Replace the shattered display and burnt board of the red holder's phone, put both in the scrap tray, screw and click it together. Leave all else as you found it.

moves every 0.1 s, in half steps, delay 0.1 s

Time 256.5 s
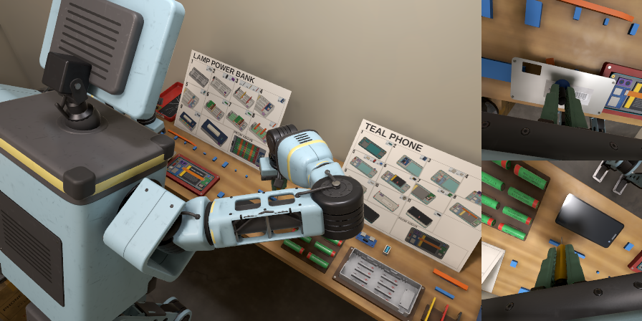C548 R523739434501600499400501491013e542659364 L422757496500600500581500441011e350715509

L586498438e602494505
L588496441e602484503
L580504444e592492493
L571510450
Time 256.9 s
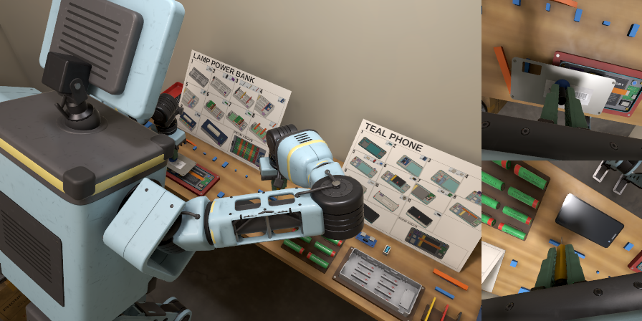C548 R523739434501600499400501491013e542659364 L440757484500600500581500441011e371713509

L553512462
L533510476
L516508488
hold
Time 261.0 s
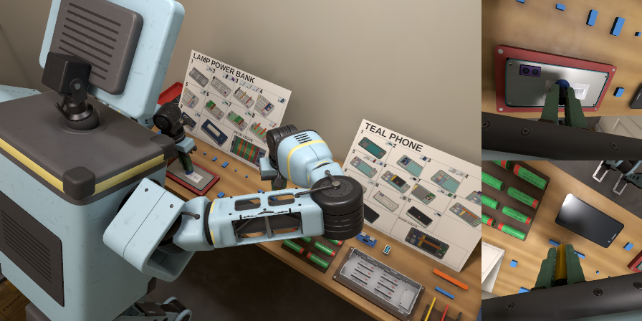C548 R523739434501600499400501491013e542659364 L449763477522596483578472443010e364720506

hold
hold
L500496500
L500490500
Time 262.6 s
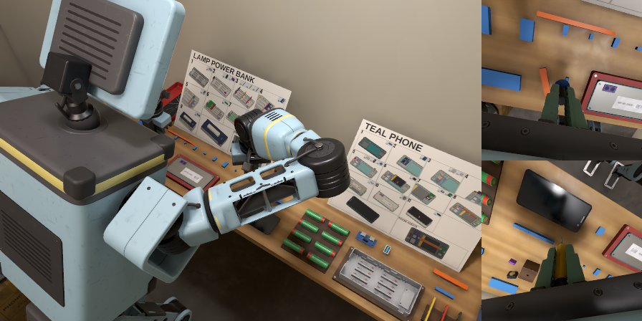C548 R498740452501600499400501491013e536656392 L418754507500600499580500441010e342704513

R409500565e456500595 L420490579e418462492
R407502565500500502500e450504592 L427494569
R407500565e442504589 L445494554
R409500565e439506583 L461496535
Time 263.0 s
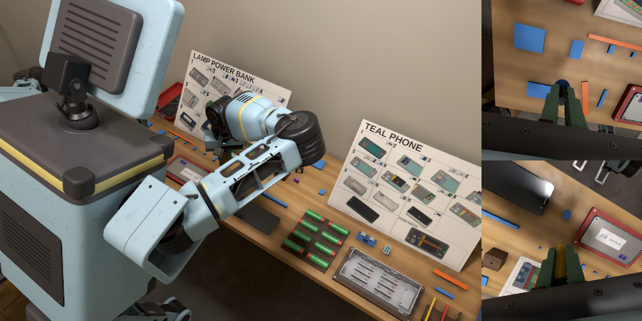C548 R480740464501600499400501492013e528656408 L404752521500600499581500441010e329698512

R409502565e433512580 L479498520
R409502563e428512574
R409500565e423512569
R409504563e419516564
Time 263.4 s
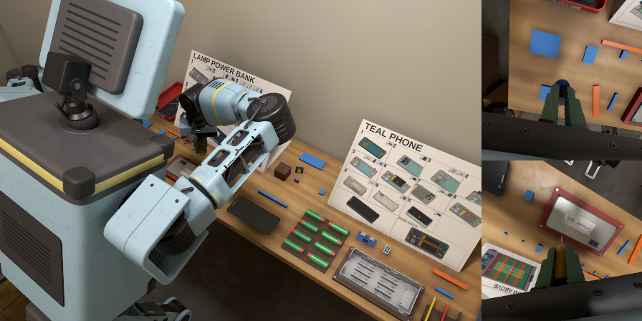C548 R458740480501600499400501492013e509659429 L400752525500600499581500441010e325696511

R416512560e423524555
R425516555e424524547
R444518541
R464516528
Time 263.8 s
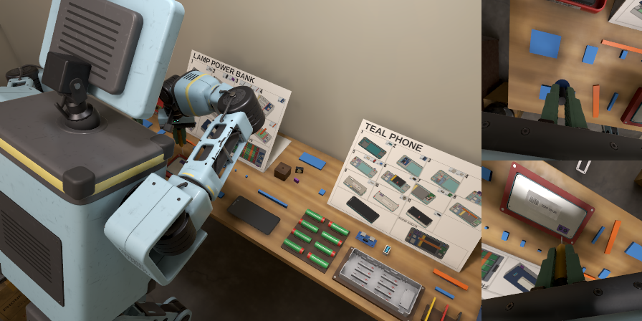C548 R442743492501600499400501492013e493664440 L400752525500600499581500441010e325696511

R484508514
hold
hold
hold
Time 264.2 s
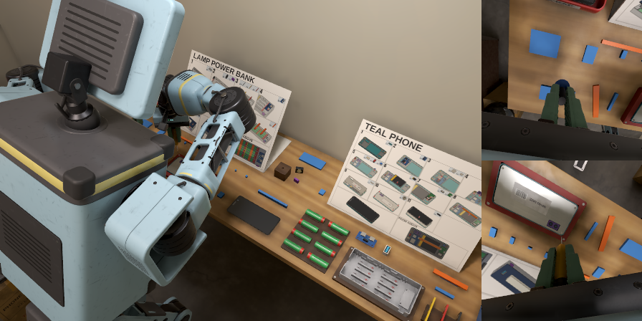C548 R440744493501600500400501492013e491665441 L400752525500600499581500441010e325696511

R500512500500502502500
R502520500
R502516500500502500500
hold
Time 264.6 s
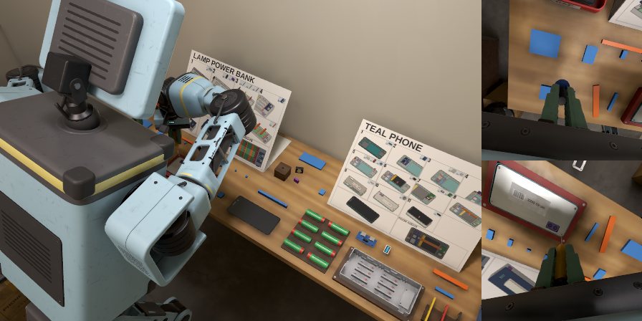C548 R440747493500600500400500493013e491667441 L400752525500600499581500441010e325696511

L500498500
hold
R500502500
R500510500
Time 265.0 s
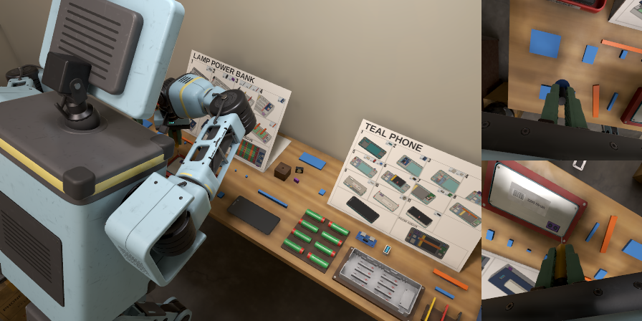C548 R440747493501600500400501493013e491667441 L400752525500600499581500441010e325696511

R500518500
R500516500
R500510500
hold
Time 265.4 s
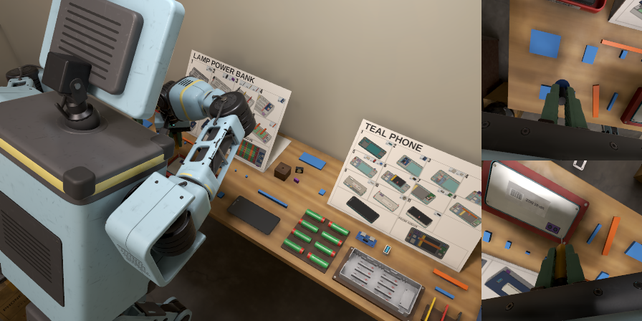C548 R440750493501600500400501493013e491669441 L400752525500600499581500441010e325696511

R500504500498508500500
R500504500498546500500e494494503
R500504500500590500500
R500504500500612498500e494488501 L500500500
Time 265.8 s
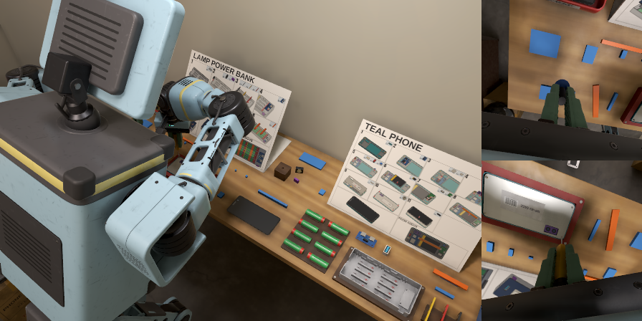C548 R440750493501600499404501526013e490669441 L400752524499600499581500441010e325696511

R502504500498616500500
R502504500498616500500e494488501
R502504500500616500500
R500504498500614500500e494486501
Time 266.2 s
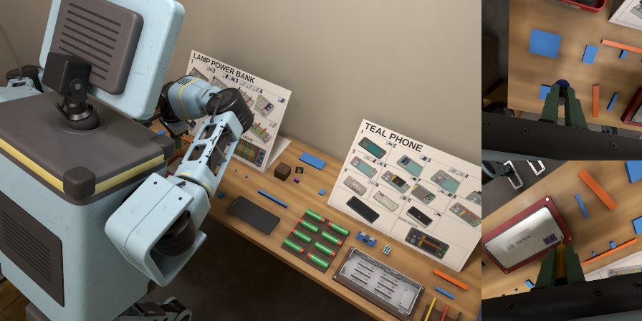C548 R440750493500600499457501590013e489666442 L400752524500600499581500441010e325696511

R500504498498614500500
R500504500498616500500e488484502
R500504498498616500500
R500504498498616500500e485484504
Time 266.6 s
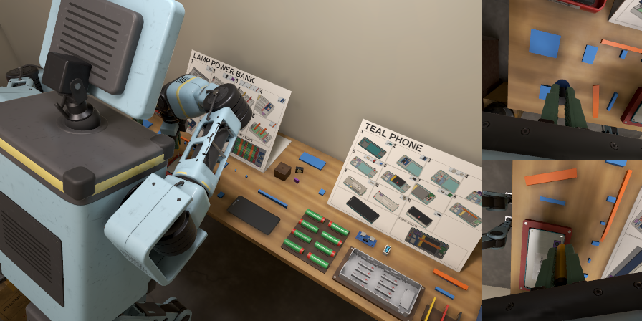C548 R440750493501600500540500592013e487663442 L400752524500600499581500441010e325696511

R500504498498616500500
R500504498498616500500e486482502
R498504498498614500500
R498504498498610500500
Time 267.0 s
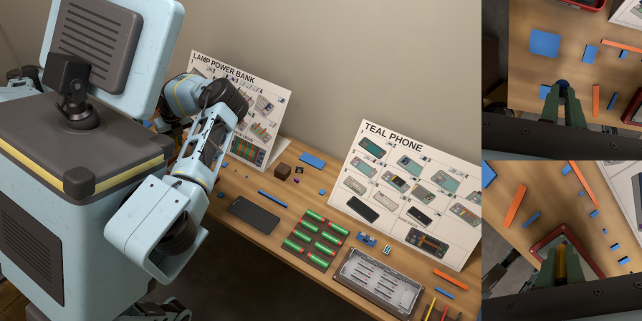C548 R440750493501600500592499540013e485660442 L400752524500600499581500441010e325696511

R498504498498608502500
R500504498498606502500
R498504498498604502500e504510501
R498504498498604500500
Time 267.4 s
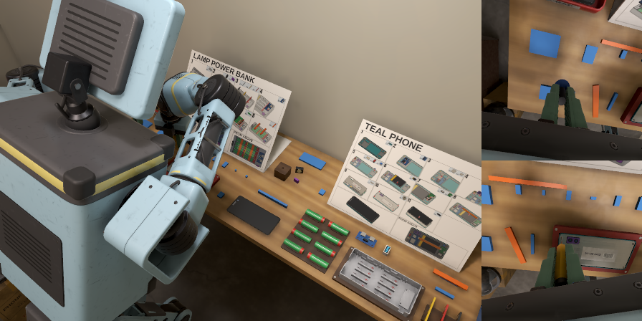C548 R440750493501600500593499462013e483657442 L400752524500600499581500441010e325696511

R498504500498604500500e502508500
R500504500498606502500
R500504500500606502500
R498504500500592500500e504510501
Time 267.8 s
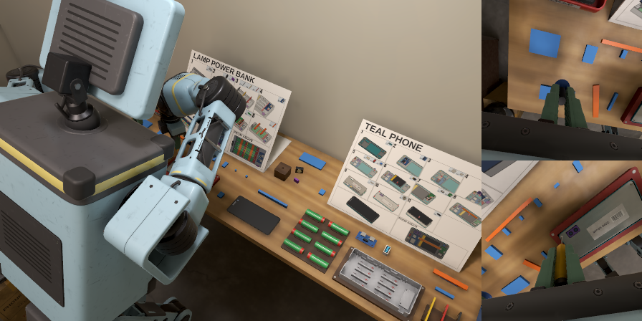C548 R440750493501600499539499408013e484658442 L400752524500600499581500441010e325696511

R498504500500554500500
hold
hold
R500500500
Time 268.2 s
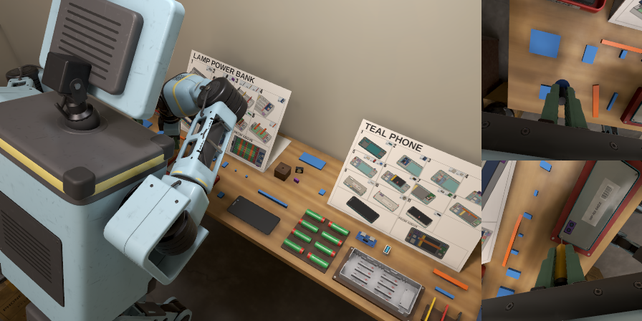C548 R440751493501600500507500400013e485659442 L400752524500600499581500441010e325696511

R500496500500492500500e512512498
R500494500500452500500e518524498
R500498500500408500500
R500500498500388500500e512520498
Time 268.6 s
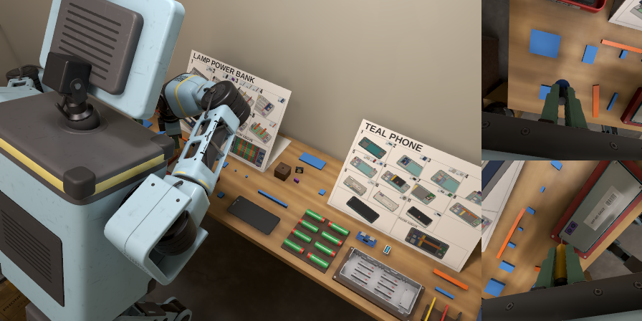C548 R440750493501600499541499409013e488663442 L400752524500600499581500441010e325696511

R500500500500386500500
R500498500500386500500e506512499
R502502498500386500500
R502500500502384500500e506508499
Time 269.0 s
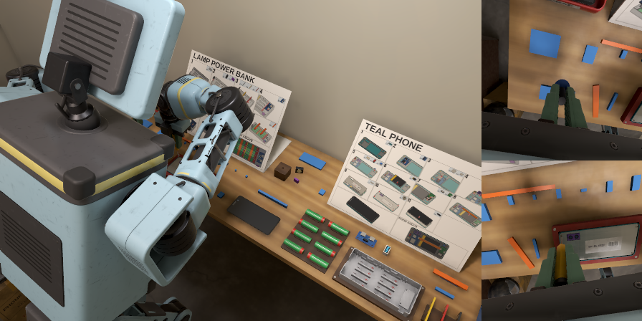C548 R440750493501600499592499460013e489666442 L400752524500600499581500441010e325696511

R502500500502384500500
R500500500502386500500
R500500500500386500500e502510498
R500500500500384498500
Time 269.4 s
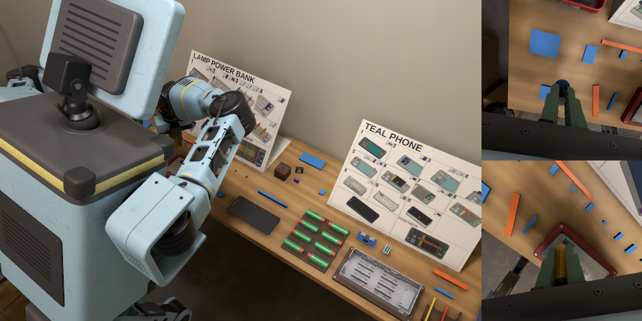C548 R440750493500600499585500552013e491669441 L400752524500600499581500441010e325696511

R500500500502384498500e502504498
R500502500502386500500
R502498502502386500500
R502500502500384500500e502508500
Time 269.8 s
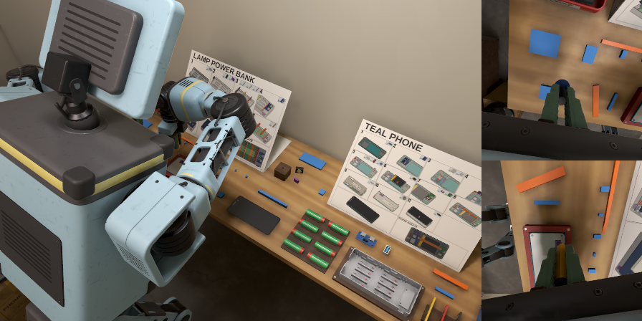C548 R440750493501600500517500599013e492671441 L400752524500600499581500441010e325696511

R500502500500384500500
R500500500502384500500e500504500
R500500500502386500500
R500500502502386498500
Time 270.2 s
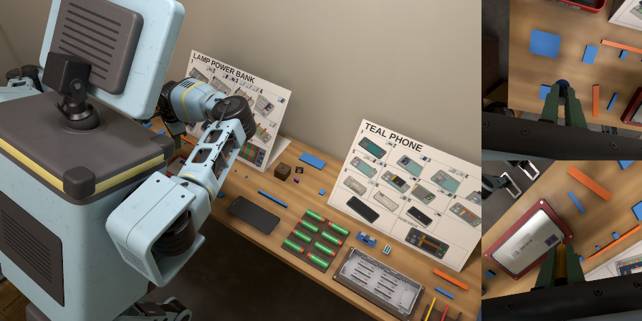C548 R440750493501600499436501577013e492672441 L400751525500600499581500441010e325695511

R500502500500384500500e500506500
R498498500500384500500
R500500500502392500500
R500506500502432500500
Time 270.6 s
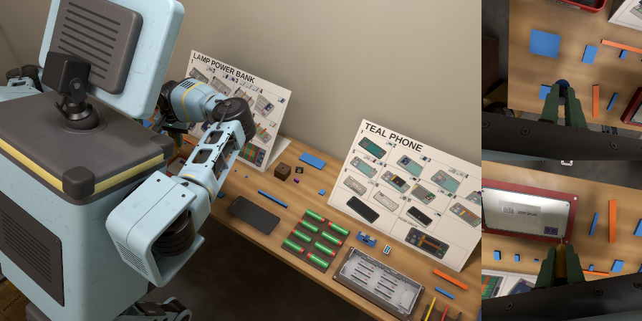C548 R440750493501600499400501504013e492674440 L400752524500600499581500441010e325696511

R500508500500482500500e498500502
R500508500500544500500e496496503
R502508500500592500500e498496502
R502506500498612500500e498496500
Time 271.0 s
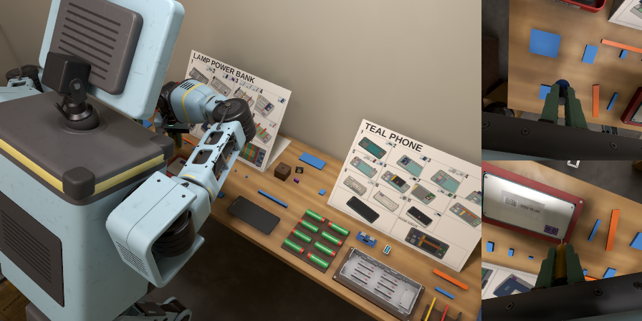C548 R440750493500600499403501526013e492674441 L400752524500600499581500441010e325696511

R502506500498616500500
R502506500498618498500
R502506500498618498500e498494502
R502506498500618500500
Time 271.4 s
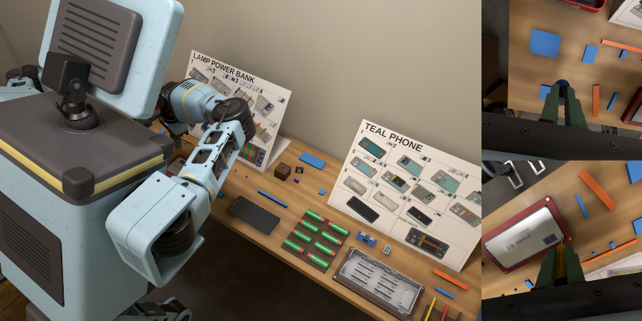C548 R440750493500600499456501590013e491673441 L400752524500600499581500441010e325696511

R502506498500618500500e498492502
R502504498498618500500
R502504500496618499500e494494503
R500504498498616500500
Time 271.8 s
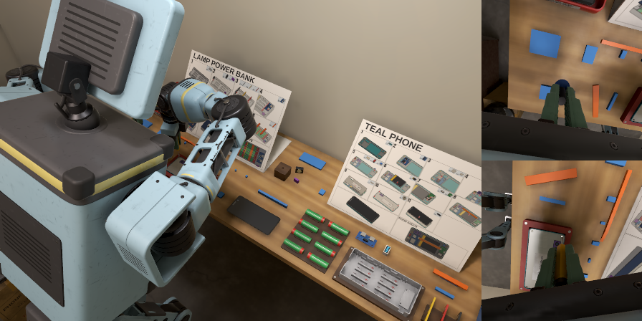C548 R440751493500600500539500592013e491671441 L400752524500600499581500441010e325696511

R500504498498618500500e494492503
R500504498498618500500
R500504498496618499500e492492503
R500504498498616500500
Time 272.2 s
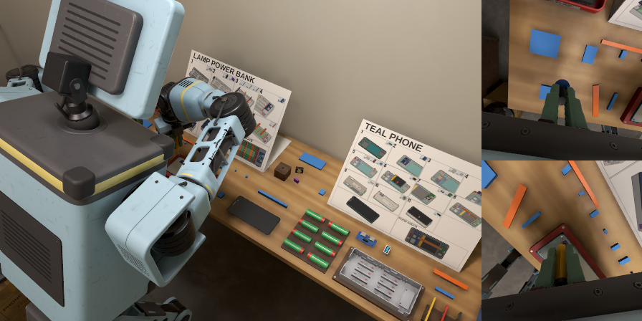C548 R440751493501600500595500530013e491669441 L400752524500600499581500441010e325696511

R500504498498616500500e492490503
R500504498498616500500
R498504498498616502500e492490503
R498504500498618502500
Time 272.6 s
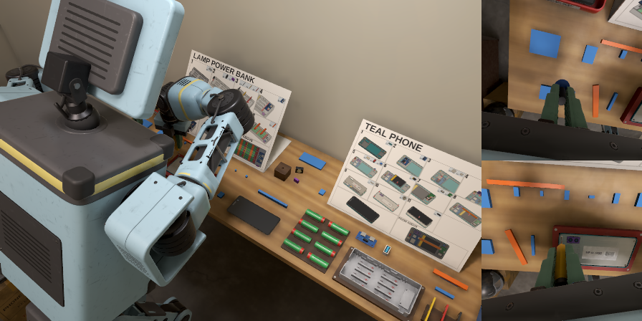C548 R440751493501600500591499458013e490667441 L400752524500600499581500441010e325696511

R498504500498618502500e492488503
R498504500498616500500
R498504500498608500500e490486503
R498504500500570500500
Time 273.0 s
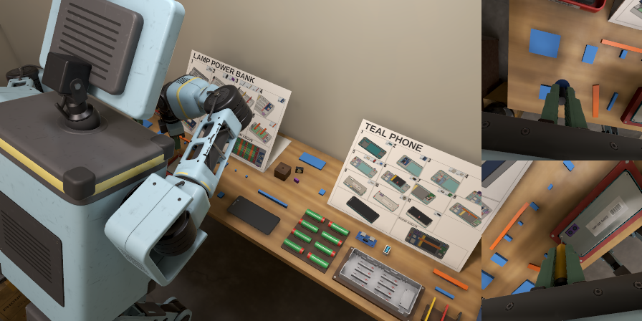C548 R440751493501600499518499402013e487664442 L400752524500600499581500441010e325696511

R498504500500526502500
hold
hold
R498500500
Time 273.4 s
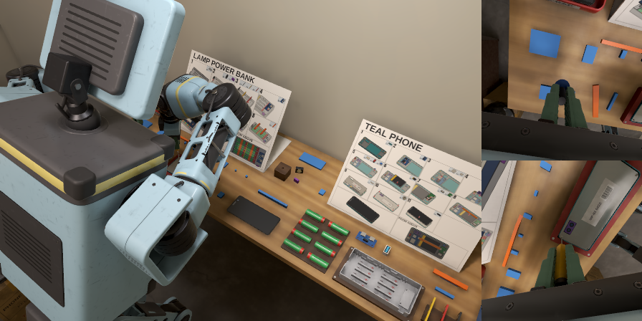C548 R440751493501600499507499400013e487663442 L401752524500600499581500441010e325696511

R498496500500492500500
R500494500500452500500
R500496500500410500500e506508497
R502500498500390500500
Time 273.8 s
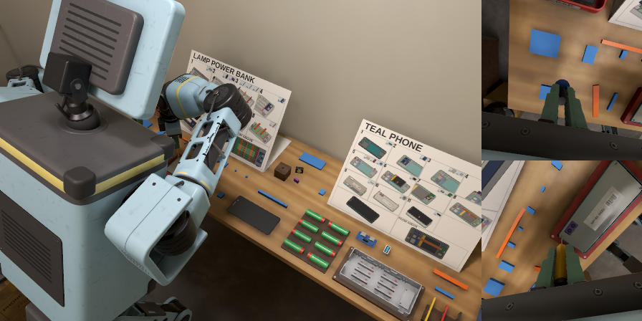C548 R440750493501600499540499408013e488664442 L400752525500600499581500441010e325696511

R500500500502384500500e506512499
R500502498502386500500
R500500500500386500500e504508499
R502500500500386500500
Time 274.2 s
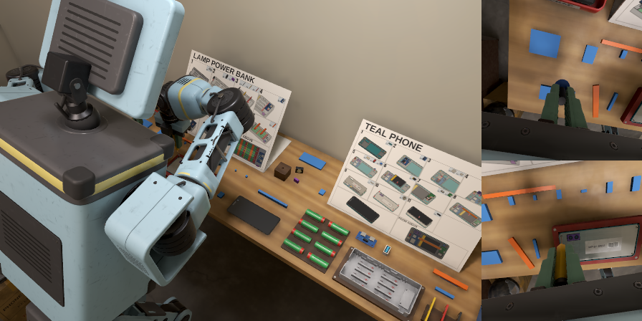C548 R440750493501600499595499470013e490667441 L400752524500600499581500441010e325696511

R500500500502384500500
R502500500502384498500e504510499
R500500500500384498500
R500500500500384500500e502508500
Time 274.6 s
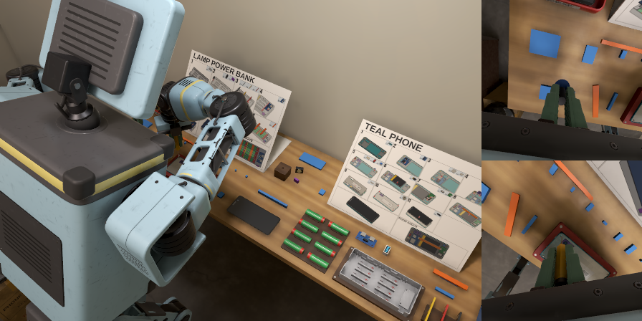C548 R440750493501600500590499543013e491669441 L401752525500600499581500441010e325696511

R500502500500384500500
R502500502502386500500e504506499
R500498502502384500500
R500500500502386500500e502506498
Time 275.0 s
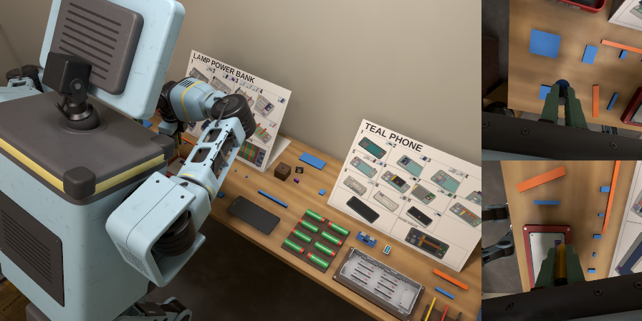C548 R440750493501600499527500596013e491671441 L400752525500600499581500441010e325696511

R500502500500384500500
R502500500502384498500e500506502
R500500500502384500500
R500498500502386500500e502502500
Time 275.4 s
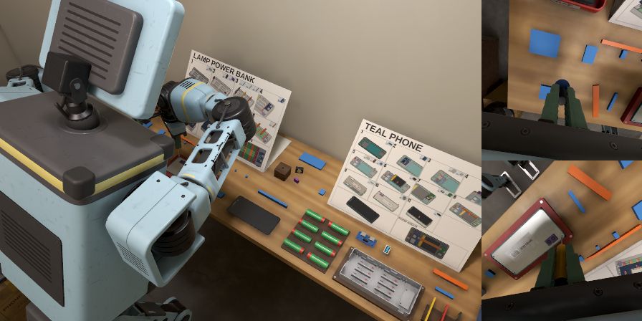C548 R440750493501600499444501583013e492673441 L400752524499600499581500441010e325696511

R500500500500386500500
R498502500500386500500e498504500
R498502500502392500500
R500504502502432500500
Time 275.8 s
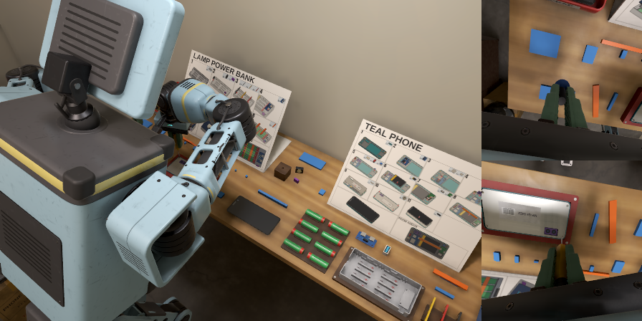C548 R440750493501600499400501504013e492674441 L400752525500600499581500441010e325696511

R502510500500482500500
R502508500500544500500
R502506500500590500500e498494502
R502506500498612500500
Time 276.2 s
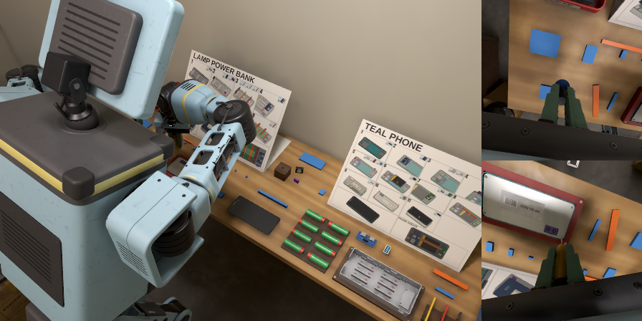C548 R440751493500600500401500516013e492675440 L400752524500600499581500441010e325696511

R502506500498616500500
R502506500498618498500e498494502
R502506498498618498500
R502506498498618498500e498492500
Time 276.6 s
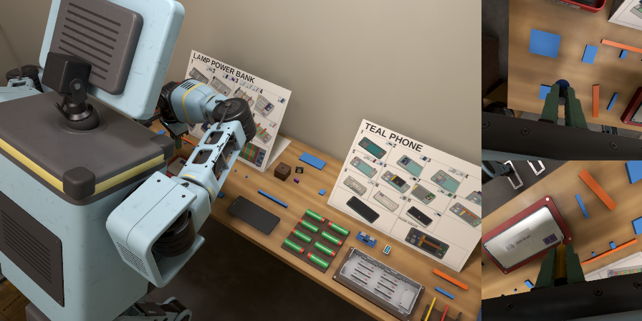C548 R440751493500600499456501590013e492673441 L400752524499600499581500441010e325696511

R502506498498618500500
R502506498498618500500e496494501
R502504498498616500500
R500504498498618500500e496492501
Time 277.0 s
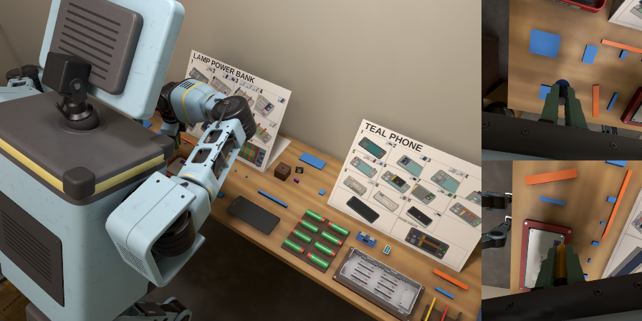C548 R440751493500600500529500596013e492672441 L400752524500600499581500441010e325696511

R500504498498618500500
R500504498496618499500e494492503
R500504498496616499500
R500504498498616500500e494492503
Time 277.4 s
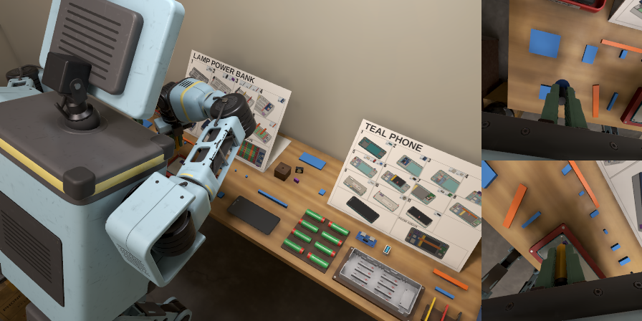C548 R440751493500600500595500531013e491670441 L400752524499600499581500441010e325696511

R500504498498618500500
R500504498498618500500e492490503
R498504498498616500500
R498504498498616500500e492490503
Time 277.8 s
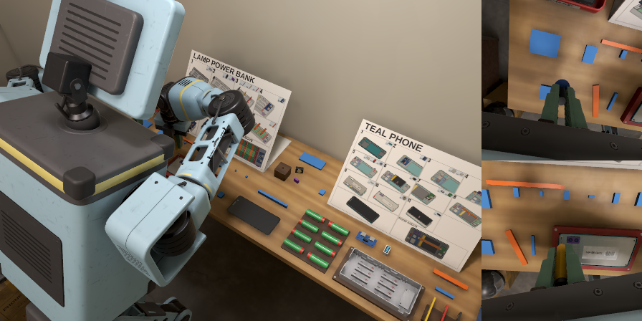C548 R440751493501600500590499457013e490668441 L400752524500600499581500441010e325696511

R500504500498616502500
R500504500498616502500e492488503
R498504500498610502500
R498504500500570500500
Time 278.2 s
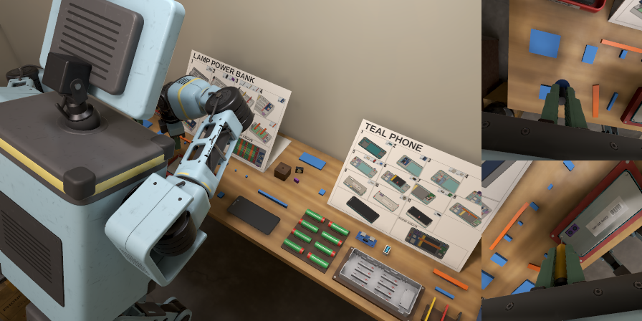C548 R440751493501600499527499404013e489666442 L401752524500600499581500441010e325696511

R498504500500526500500
hold
hold
R498500500
R498496500500492500500
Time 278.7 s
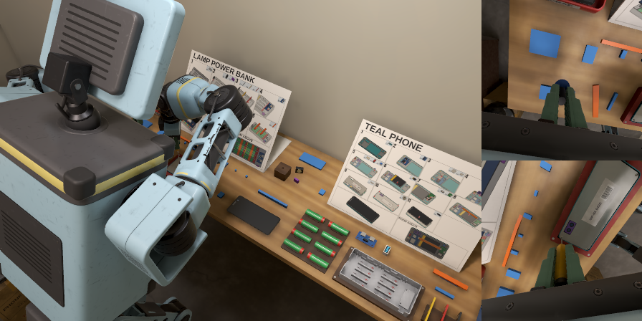C548 R440751493501600499507499400013e488665442 L400752524500600499581500441010e325696511

R500494500500452500500e502500498
R500496498500410500500
R500500498502390500500e506510499
R500502500502386500500
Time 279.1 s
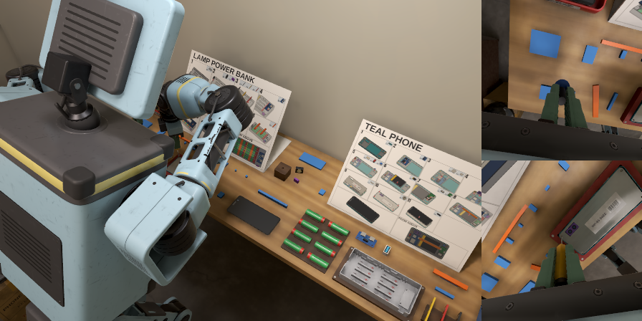C548 R440750493501600499550499413013e489666441 L400752525500600499581500441010e325696511

R500498500500386500500
R502500500500384500500e504510499
R502500500502384500500
R502500500502386500500
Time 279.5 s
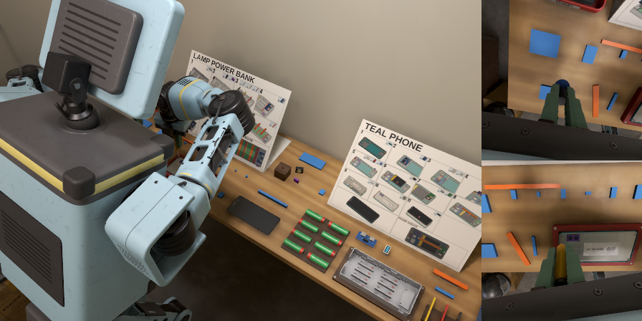C548 R440750493500600499598499481013e491668441 L400752525500600499581500441010e325696511

R500502500500386498500e502510500
R500500500500386498500
R500500500500384498500e500506500
R502498500502384500500
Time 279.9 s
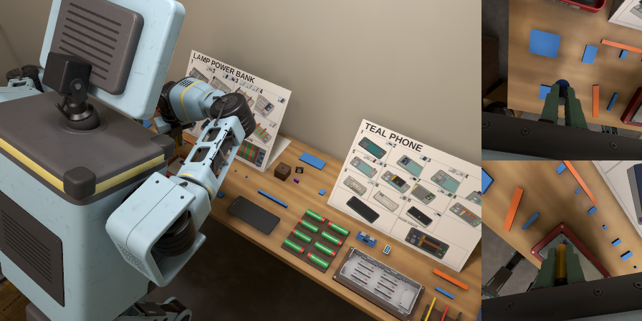C548 R440750493501600499579500561013e491671441 L400752525500600499581500441010e325696511

R500500500502384500500e502506498
R500502500500386500500
R500500502500384500500e500504500
R500502502500384500500
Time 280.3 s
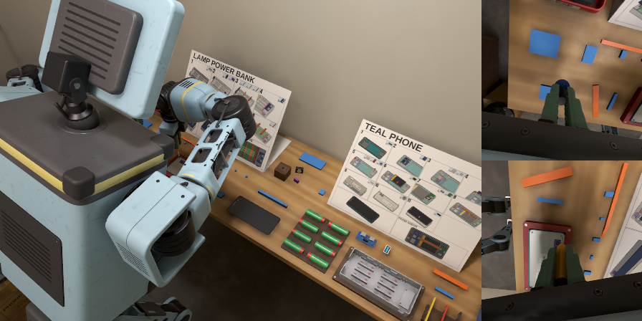C548 R440750493501600499516501599013e492672441 L401752525500600499581500441010e325696511

R500500502502384500500
R500498500502386500500e502502498
R500500498502386500500
R500500500502384500500e500502500
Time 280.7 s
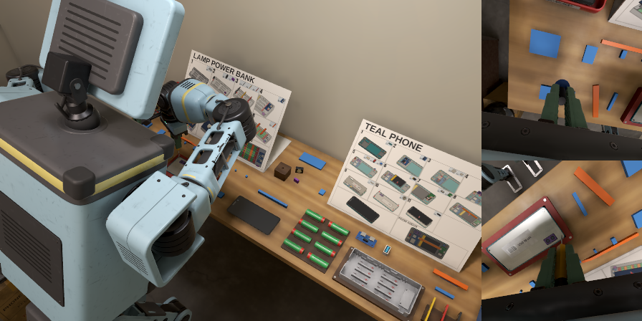C548 R440750493501600499428501570013e492673440 L400752525500600499581500441010e325696511

R500502500500384500500
R500500502500394500500
R500506500500432500500
R500508500502482500500e500500502
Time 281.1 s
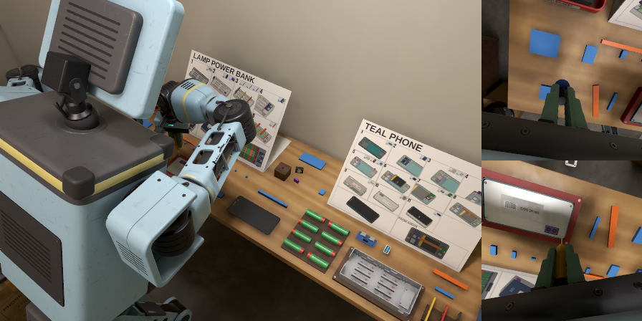C548 R440750494501600499400501498013e492675440 L400752525500600499581500441010e325696511

R500508500500544500500e500496500
R502506500500592500500e498496502
R502506500498612500500
R502506500498616500500
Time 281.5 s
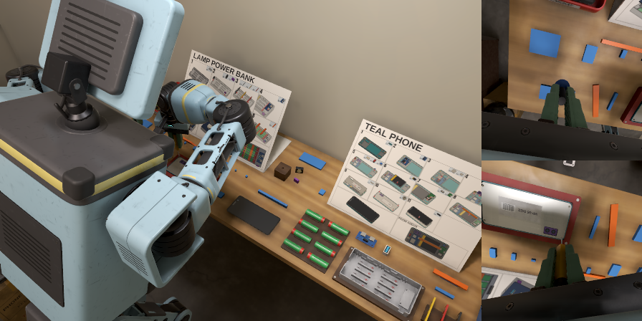C548 R440751493500600499407500536013e492674440 L400752524500600499581500441010e325696511

R502506498498616500500e498496502
R502506498500616498500
R502506498498618498500
R502506498498618500500e496494503
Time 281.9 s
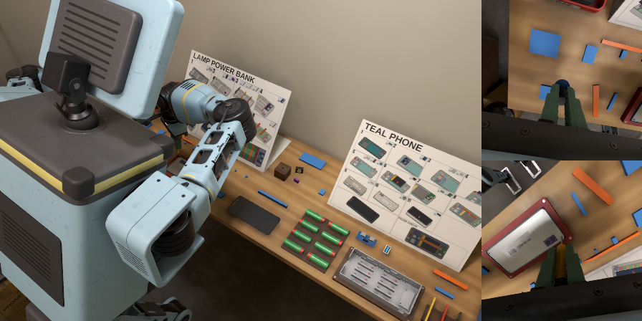C548 R440751493500600500466500594013e492674440 L400752524500600499581500441010e325696511

R502506498498618500500
R502504498498618500500
R502504498498618500500e496496503
R502504498496618499500
